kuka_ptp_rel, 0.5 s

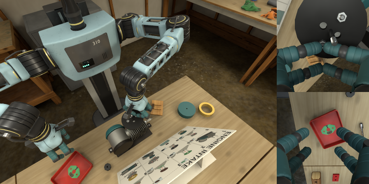R joints 119 67 -109 118 104 -92 49, 411 -265 217, 0 0 -100, 100 0 0, 41, tips 18 -29 131, 19 29 131, -19 28 131, -19 -29 131. L joints 103 25 -98 100 102 -86 106, 436 42 181, 0 0 -100, -85 -53 0, 0, tips 19 8 109, 19 -9 109, -19 -6 108, -19 6 108. Torso joints 654. Base. Camera 706 -87 723, -54 28 -79, 54 84 -7

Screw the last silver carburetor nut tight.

R: PTP_REL {A1 0.05, A2 -0.08, A3 0.05, A4 -0.11, A5 0.10, A6 -0.09, A7 -0.03}
R: GRIP(41.8)
L: PTP_REL {A1 -2.41, A2 -1.43, A3 2.17, A4 -4.75, A5 -1.41, A6 -2.06, A7 -54.24}
L: GRIP(0.0)
L: SET_thumb({thumb_x 0.0, thumb_y -1.7, thumb_z -1.4})
L: SET_index({index_x 0.0, index_y 4.3, index_z -2.6})
L: SET_middle({middle_x 0.0, middle_y 2.3, middle_z -1.6})
L: SET_ring({ring_x 0.0, ring_y -3.4, ring_z -2.7})
SET_torso({t1 -0.9})
